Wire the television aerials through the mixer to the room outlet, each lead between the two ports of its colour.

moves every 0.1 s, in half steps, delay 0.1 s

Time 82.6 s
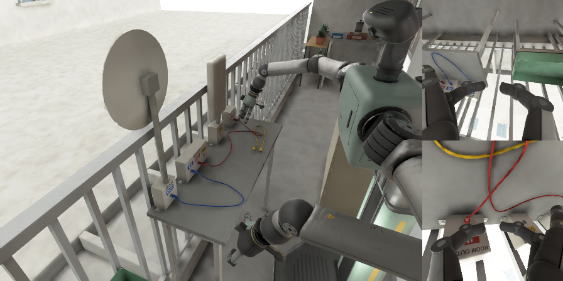C533 R539693605457588479498476403023t500479629i523600631m500519631r477601630e634610589 L512675370465585539445515418022t500521629i523399631m500481631r477397629e598604302

R519492433504444506500
R517492433502444506500
R517494431502444508500
R517498431502446508500
R517504431504444506500
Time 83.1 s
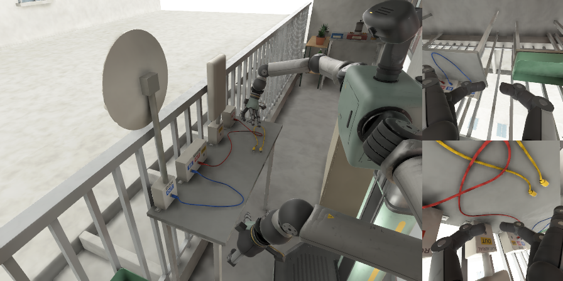C533 R544691587467586462548481414022t500479629i523602629m500519631r477602629e635608589 L512675370465585539445515418022t500521629i523399631m500481631r477397629e598604302

R515510433504444506500
R515514433502444508500
R517516431502446508500e474502499
R517520431504446506500
R517524433504444506500
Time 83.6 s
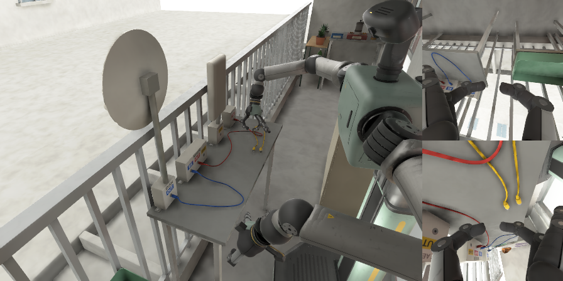C533 R549694568484586452586488449022t500479629i523602629m500519631r477602629e630610589 L512675370465585539445515418022t500521629i523399631m500481631r477397629e598604302

R515530433502444506500
R512538447502452506500
R510542463502462506500
R507542480502472504500
R502532494502484502500
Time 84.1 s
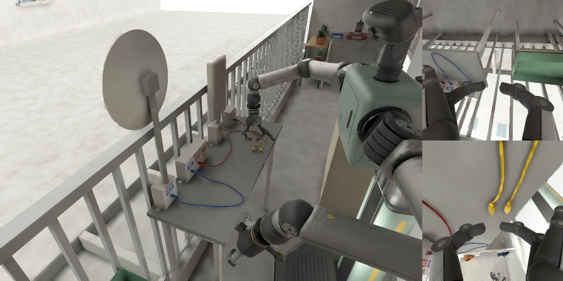C533 R552704554501587451599494491022t500479629i523602629m500519631r477602629e621614586 L512675370465585539445515418022t500521629i523399631m500481631r477397629e598603302

R502518500
R502508500
R502502500500500502500
hold
hold
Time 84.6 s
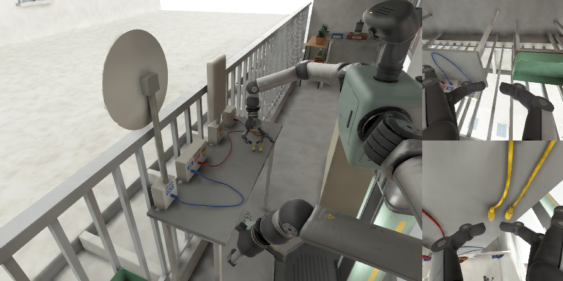C533 R552707554502588452600495496022t500479629i523602629m500519631r477602629e618615585 L512675370465585539445515418022t500521629i523399631m500481631r477397629e598604302

R502504498500496500500
R500508496500492500500
R500514492500484500500
R500522490500480500500
R500528492500482500500
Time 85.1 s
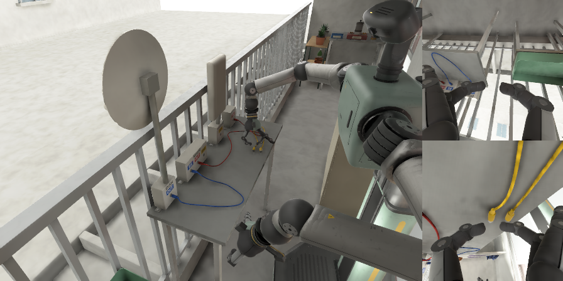C533 R552709553506588452600495504022t500479629i523602629m500519631r477602629e615616585 L512675370465585539445515418022t500521629i523399631m500481631r477397629e598603302

R500532494500486500500
R502530498
R502526500
R502516500
Ri500499501
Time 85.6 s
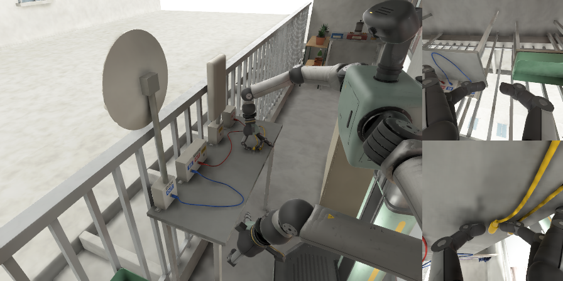C533 R551715552510588453599495512022t500480628i523604628m500519631r477602629e610619582 L512675370465585539445515418022t500521629i523399631m500481631r477397629e598603302

hold
Rt500499502
hold
Rt500500502m500498500
Rt500504501m500495500
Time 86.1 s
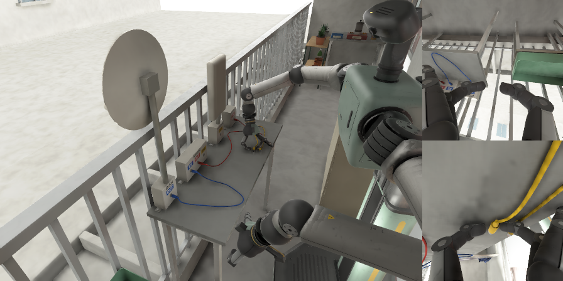C533 R551715552510588453599495512021t500480628i523604628m500519631r477602629e609620582 L512675370465585539445515418022t500521629i523399631m500481631r477397629e598603302

hold
Rm500495500
Rt500503501m500495500
Rm500495500
Rt500498501m500499500
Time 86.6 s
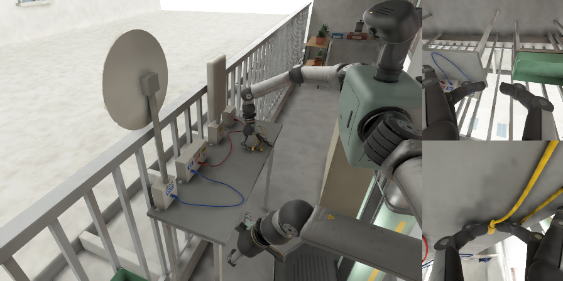C533 R551715552510588453599495512012t500484628i523605627m500513631r477602629e609620582 L512675370465585539445515418022t500521629i523399631m500481631r477397629e598603302

Rt500507496i500496503m500487491r500498502
Rt500515490i500494506m500475480r500496503
Rt500521485m500470473r500494505
Rm500471476r500494505
Rt500522485m500469475r500494505
